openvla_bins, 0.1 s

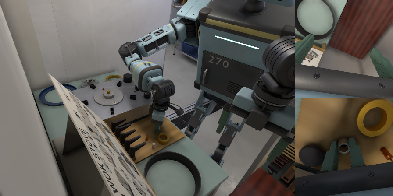R 46 135 840, -8 80 59, -24 56 -79, 21. L 232 103 442, -8 80 59, 75 44 -50, 110. Base. Camera 1426, 8 -80 -59

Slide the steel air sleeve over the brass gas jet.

128 127 127 128 128 128 0 128 128 128 128 128 128 255 128 128 128
